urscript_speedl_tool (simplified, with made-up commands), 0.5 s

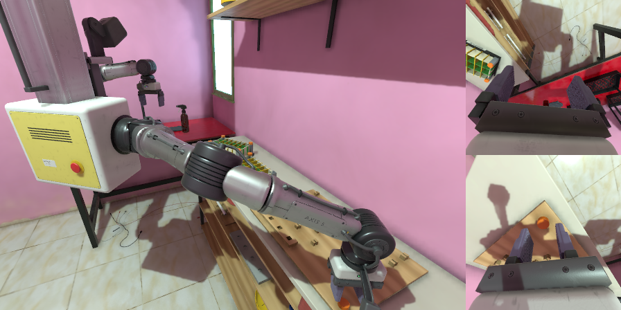R 259 494 327, 0 100 0, -100 0 9, 42. L -415 220 1134, 0 100 0, -97 0 25, 94. Base. Camera 557, 0 41 91, 100 1 0

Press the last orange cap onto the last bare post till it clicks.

right: speedl(in_tool([-0.001, -0.002, 0.030, 0.00, 0.00, 0.00]), a=5)
right: rq_move(141)
left: speedl(in_tool([0.000, 0.000, 0.000, 0.00, 0.00, 0.00]), a=5)
left: rq_move(0)
set_base([0.000, 0.000, 0.000])
